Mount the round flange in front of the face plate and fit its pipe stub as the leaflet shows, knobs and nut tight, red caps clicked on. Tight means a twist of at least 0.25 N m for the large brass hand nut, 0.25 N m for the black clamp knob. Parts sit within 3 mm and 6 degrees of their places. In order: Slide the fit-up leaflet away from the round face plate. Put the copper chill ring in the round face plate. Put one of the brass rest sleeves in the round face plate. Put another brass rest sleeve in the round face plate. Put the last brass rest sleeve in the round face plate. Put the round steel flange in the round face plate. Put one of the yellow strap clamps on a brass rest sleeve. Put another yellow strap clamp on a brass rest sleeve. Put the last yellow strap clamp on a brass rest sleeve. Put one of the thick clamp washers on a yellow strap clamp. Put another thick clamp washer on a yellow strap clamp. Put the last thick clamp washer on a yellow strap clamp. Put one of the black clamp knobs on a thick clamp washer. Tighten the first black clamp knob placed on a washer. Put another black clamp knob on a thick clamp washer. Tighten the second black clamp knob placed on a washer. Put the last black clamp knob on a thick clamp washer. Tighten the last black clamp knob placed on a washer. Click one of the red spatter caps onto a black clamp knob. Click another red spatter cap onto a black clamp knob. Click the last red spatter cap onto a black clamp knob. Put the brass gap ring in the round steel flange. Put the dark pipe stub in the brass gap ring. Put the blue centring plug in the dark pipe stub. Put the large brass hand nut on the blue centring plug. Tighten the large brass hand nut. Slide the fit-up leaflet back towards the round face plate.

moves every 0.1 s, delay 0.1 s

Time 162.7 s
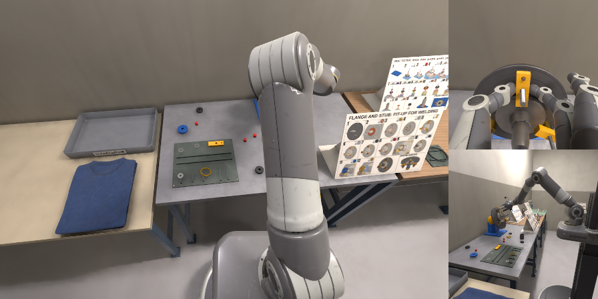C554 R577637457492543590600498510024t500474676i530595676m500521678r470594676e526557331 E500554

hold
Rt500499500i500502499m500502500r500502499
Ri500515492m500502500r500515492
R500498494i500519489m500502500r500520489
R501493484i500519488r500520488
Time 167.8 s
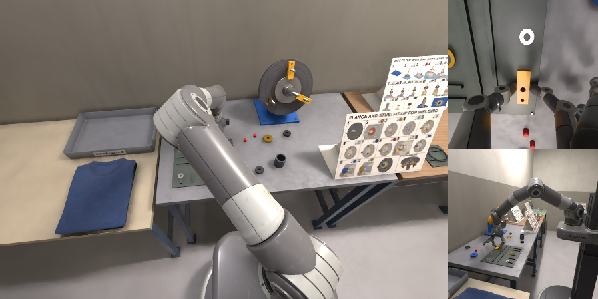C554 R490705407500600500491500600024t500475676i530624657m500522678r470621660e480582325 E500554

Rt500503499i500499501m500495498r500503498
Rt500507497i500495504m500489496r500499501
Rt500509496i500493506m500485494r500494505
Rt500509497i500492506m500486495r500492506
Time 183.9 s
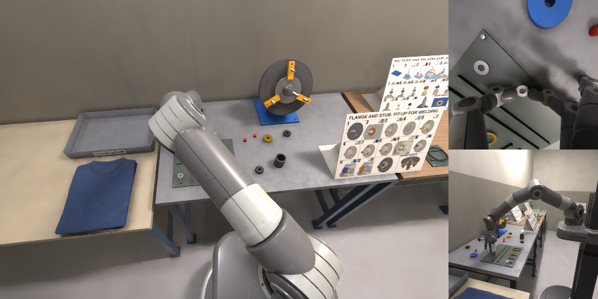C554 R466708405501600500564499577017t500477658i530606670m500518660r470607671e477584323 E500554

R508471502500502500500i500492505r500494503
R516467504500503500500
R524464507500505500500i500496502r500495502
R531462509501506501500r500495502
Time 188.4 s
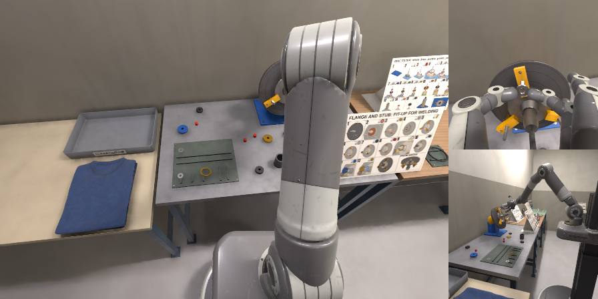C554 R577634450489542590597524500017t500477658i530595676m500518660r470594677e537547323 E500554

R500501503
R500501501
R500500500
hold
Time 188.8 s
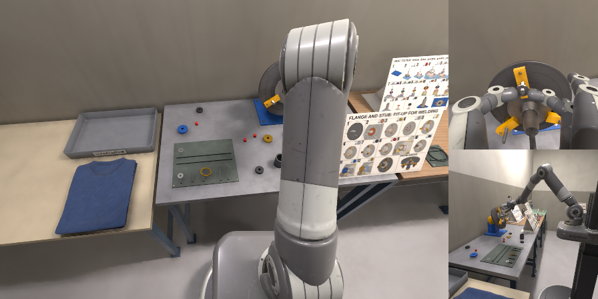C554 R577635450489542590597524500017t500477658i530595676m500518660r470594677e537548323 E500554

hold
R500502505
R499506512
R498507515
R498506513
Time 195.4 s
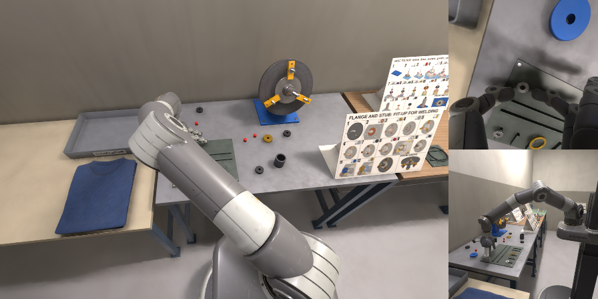C554 R447708398500600500587500550029t500473658i530623659m500525660r470625657e468589316 E500554

R501506500
hold
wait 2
Rt500505500i500502498m500495500
hold
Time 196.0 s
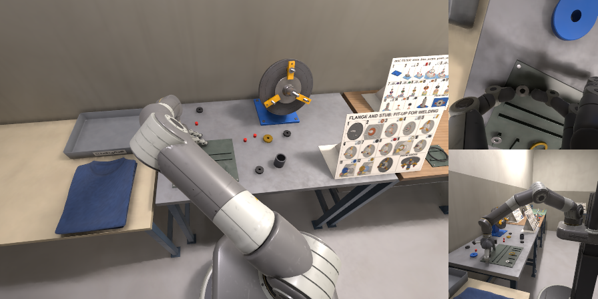C554 R447710398500600500587500550028t500473658i530623659m500524660r470625657e468590316 E500554

hold
Rt500503500m500495500
Rt500503500
Rt500503500m500496500
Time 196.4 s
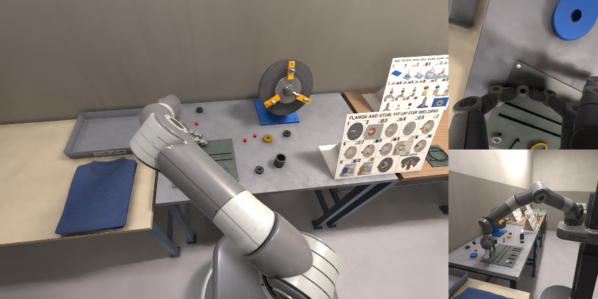C554 R447710398500600500587500550018t500477658i530622660m500519660r470625657e468590316 E500554

Rt500500499m500498499r500499501
Rt500501498i500500499m500495497r500495504
Rt500503497i500495504m500493496r500493506
Ri500493506r500492506
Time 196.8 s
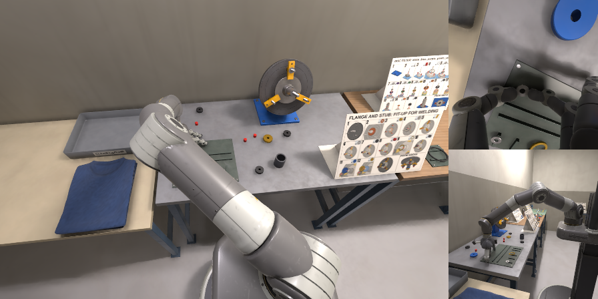C554 R447710398500600500587500550018t500477658i530618663m500518660r470621660e468590316 E500554

Rt500505498i500494505m500492497r500492506
Ri500495503r500492506
Ri500495503r500492506
hold
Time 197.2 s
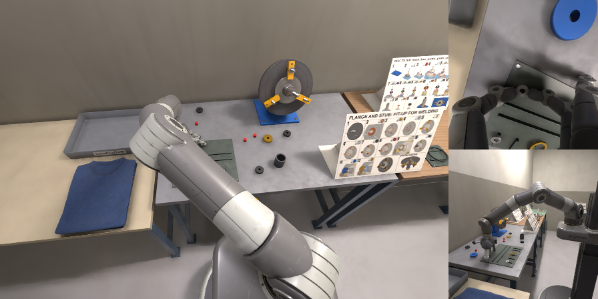C554 R447710398501600500587499550017t500477658i530609670m500518660r470616664e467590316 E500554

R499497499r500492505
R499490499i500501500r500492505
R504483500499501501500r500492505
R513480503500504501500r500492505
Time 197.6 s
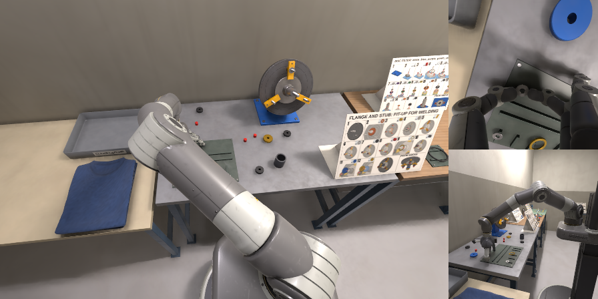C554 R447707398501600500587500550017t500477658i530606672m500518660r470609668e468588315 E500554

R524480506501508501500i500501499r500492505
R535479507501513501500i500499501r500492504
R544478509502517501500i500498501r500492504
R548479510504520501500
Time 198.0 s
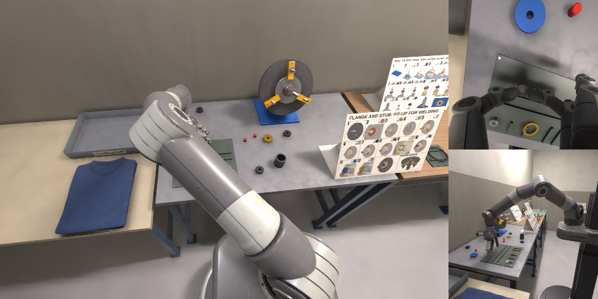C554 R462696401499600503595500532017t500477658i530607671m500518660r470598674e473578314 E500554

R549481511506522501500
R548482510507524502500i500497501m500492496r500498501e507483493
R549482510509526504500e507483492
R549482511511527505500i500496502
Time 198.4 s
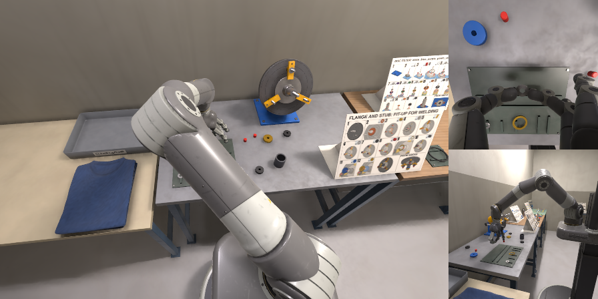C554 R484688406497599514600503496017t500477658i530603673m500518660r470595676e477569312 E500554

R549482511512528507500i500494503
R548483510514529509500
R546484509515528510500
R542485508515524511500i500497501
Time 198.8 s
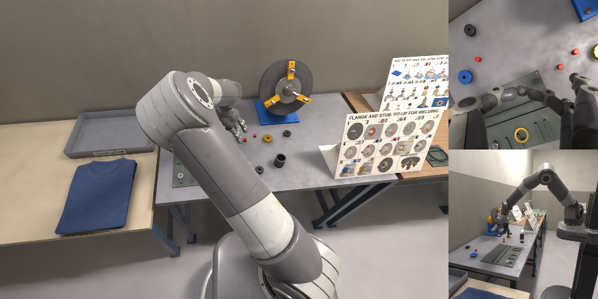C554 R505680412495593536587522456017t500477658i530597675m500518660r470595676e484559309 E500554

R538486508514521511500
R534488507513518511500
R529490505511515510500
R528491504510514510500e510495502
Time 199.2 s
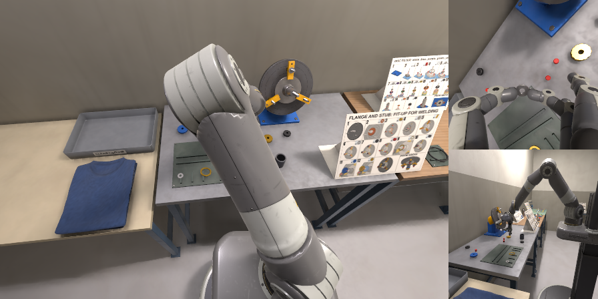C554 R520675415492583555566545440017t500477658i530595676m500518660r470595676e497550310 E500554

R529491505511514511500e496505503
R535488508514515514500e495509508
R543485510517516517500
R549484512518515518500
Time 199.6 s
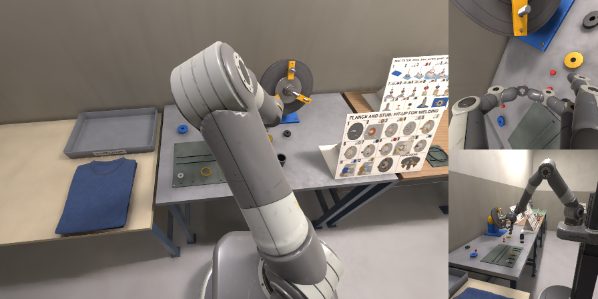C554 R536669419491569572540569439017t500477658i530595676m500518660r470595676e498553314 E500554

R549485512518513518500
R544487513516511517500
R539491513513508514500
R528495513509505510500
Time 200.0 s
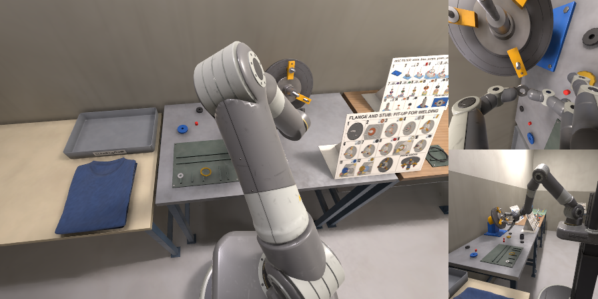C554 R555663425490548587511588453017t500477658i530595676m500518660r470595676e506559326 E500554

R517499512506502506500
R507502511503501503500
R501503509
R499502505
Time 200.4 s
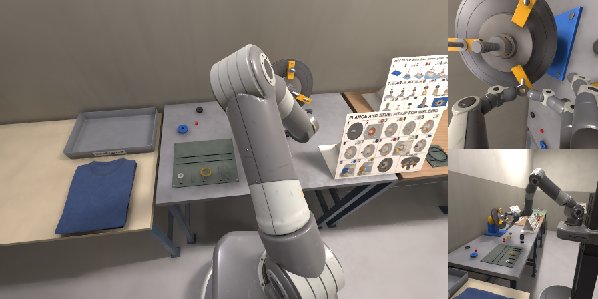C554 R560664430489542590504591458017t500477658i530595676m500518660r470595676e510563331 E500554

hold
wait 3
R500500500
R500501501
R499502502
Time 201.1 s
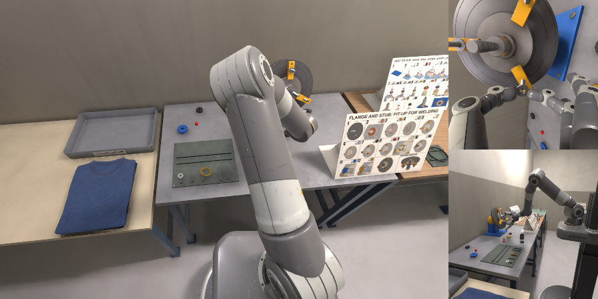C554 R560664430489542590504591458017t500477658i530595676m500518660r470595676e509563331 E500554

R499502503
R499502504
R500502505
R500503505
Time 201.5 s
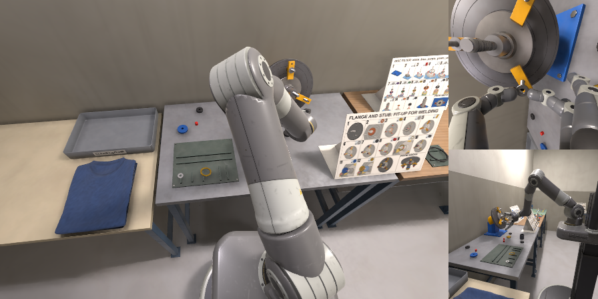C554 R559665432489542590504591458017t500477658i530595676m500518660r470595676e509564332 E500554

R499503505
R499502504
R500501502
hold
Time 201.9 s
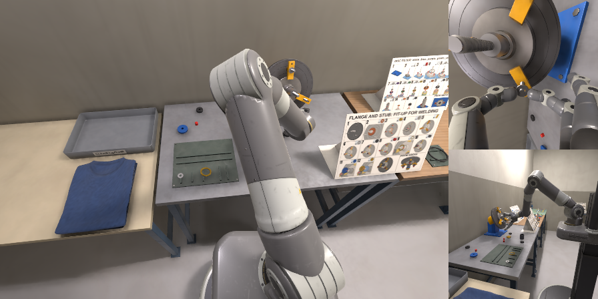C554 R559666433489542590504591458017t500477658i530595676m500518660r470595676e509566333 E500554

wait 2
R500500501
R499503508e498507504
R498507514e498511508
R498508514e499510507
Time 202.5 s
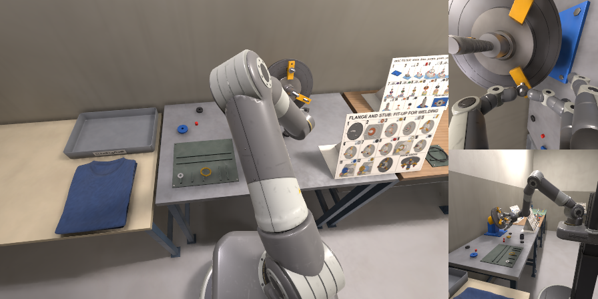C554 R559667436489542590504591458017t500477658i530595676m500518660r470595676e509568335 E500554

R499505511e500507505
R500502505e500504503
Re499501501
hold
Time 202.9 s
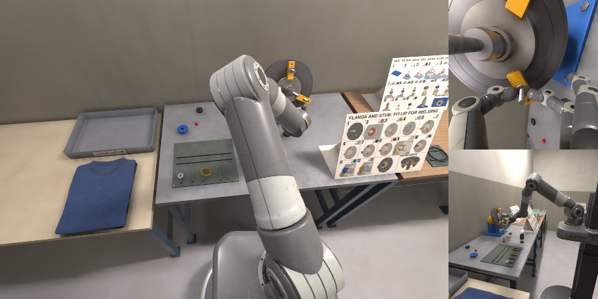C554 R558669440489542590504591458017t500477658i530595676m500518660r470595676e509570336 E500554

hold
Rt500502499m500496498
Rt500500499m500499500
Rt500498500m500502500
Rt500497500m500503500
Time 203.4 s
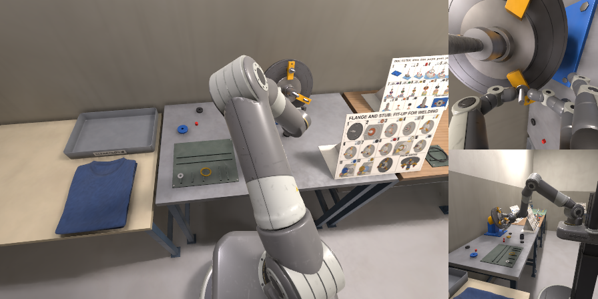C554 R558669440489542590504591458018t500477658i530595676m500518660r470595676e508570336 E500554

Rt500495500m500505500
Rt500497500i500513493m500506500r500514493
Ri500520489r500517491
Ri500520488r500520487
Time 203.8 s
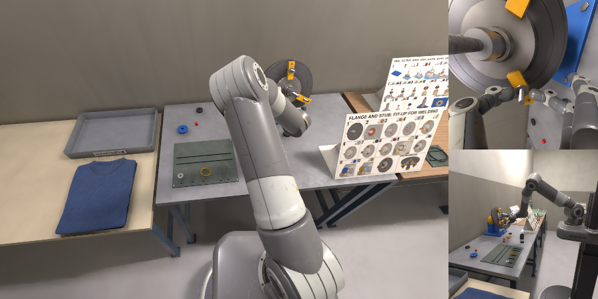C554 R558669440489542590504591458027t500473658i530602673m500523660r470602673e508570336 E500554

Ri500516489r500515490
Ri500510492r500512490
R501498495i500507494r500508494
R502493486r500505496
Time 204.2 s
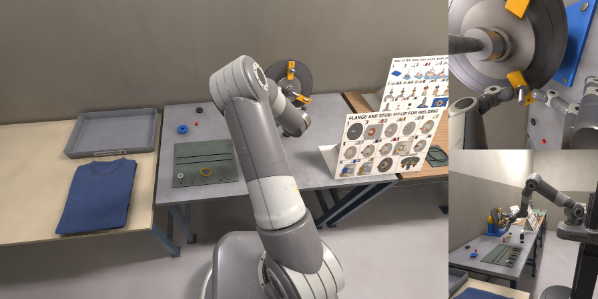C554 R558669439489543590504591458029t500473658i530622660m500525660r470621660e509570336 E500554

R500491481499499499500
R497493482499498497500
R489498482499495492500
R478501477498491484500
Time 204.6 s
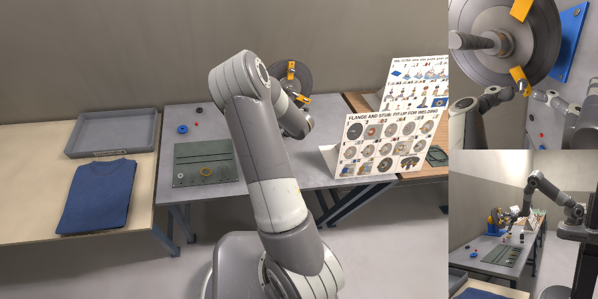C554 R558666433489544589507590457029t500473658i530624657m500525660r470625657e508565333 E500554

R470503473496487476500e466495476
R464506473495484471500
R463508476495482469500
R465509478495480468500
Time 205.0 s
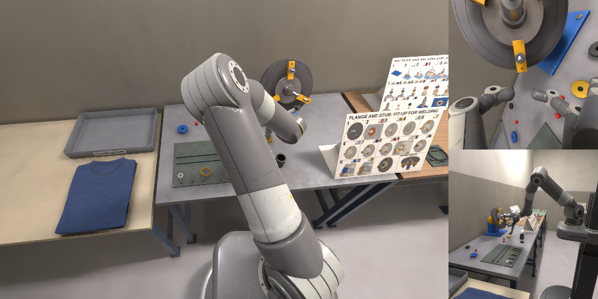C554 R544668420489553584550576458029t500473658i530624657m500525660r470625657e491563319 E500554

R468509479495479469500
R469508480494478471500
R470507482494477472500
R472508483494476472500
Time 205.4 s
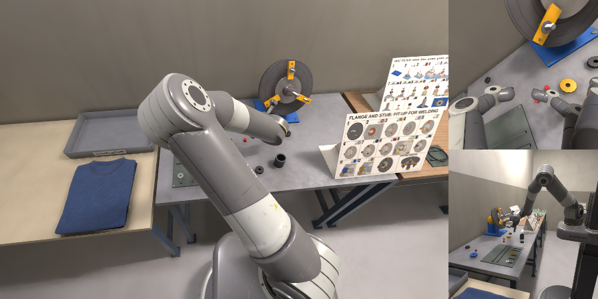C554 R530672411490565576589539478029t500473658i530624657m500525660r470625657e477565307 E500554

R473508484494475473500
R474507484494474474500
R475507484494473475500
R475507485494473476500
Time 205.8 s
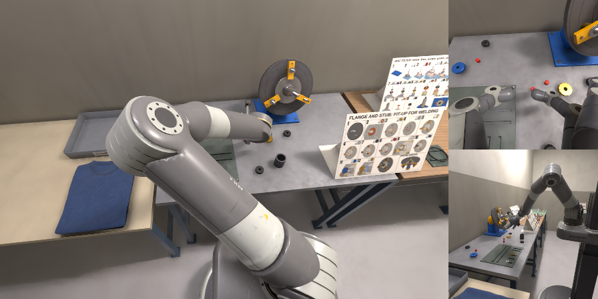C554 R518675403492575566599498515029t500473658i530624657m500525660r470625657e469567296 E500554

R475507486494472477500
R476506486493471478500
R477506485493470479500
R476506485493470480500e496499487
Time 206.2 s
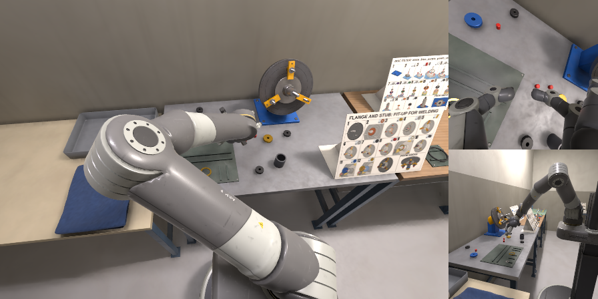C554 R507678396493583555576469557029t500473658i530624657m500525660r470625657e466566288 E500554

R476506486493469481500e496499489
R476507485492468482500e498498491
R476507485492468484500e500497492
R475507485493468485500
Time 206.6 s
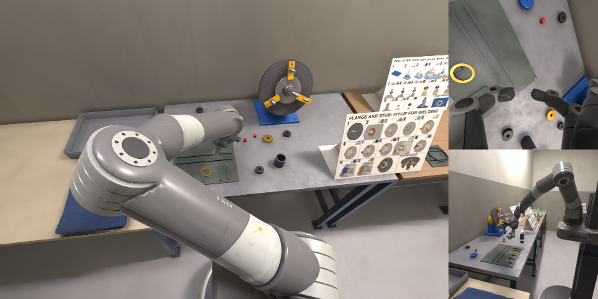C554 R496682389495590543529461587029t500473658i530624657m500525660r470625657e465566284 E500554

R474506484493467486500
R474507484492466486500
R473507483492466488500e501498498
R472508483492466489500e500499499
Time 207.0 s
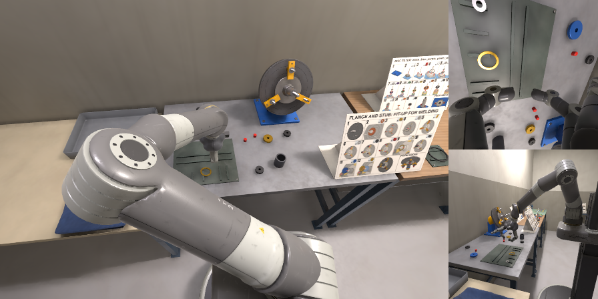C554 R484685382496595530472470591029t500473658i530624657m500525660r470625657e465564281 E500554

R470508482491465490500e501498501
R469509481491465492500e502499502
R468510481492465493500e502499503
R465511479491465494500e501500504
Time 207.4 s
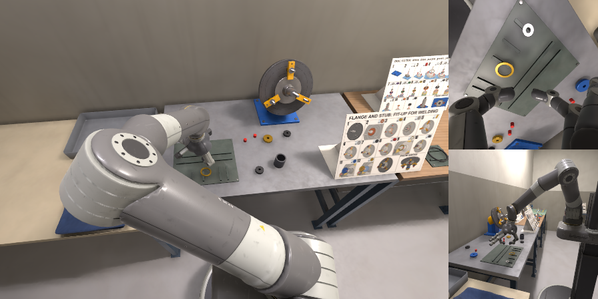C554 R471689373498599516425488565029t500473658i530624657m500525660r470625657e466563281 E500554

R464513479491466496500e499503506
R466515480492469497500e498506506
R471515483494475499500e497507506
R479515487495483500500e496507506
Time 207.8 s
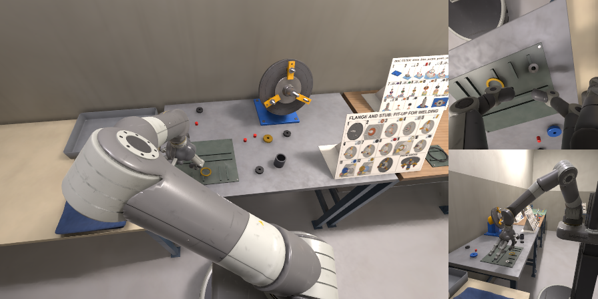C554 R456695363500600503402499521029t500473658i530624657m500525660r470625657e465566283 E500554

R488514493497491500500e497506506
R496512497
R499507499
R500503500
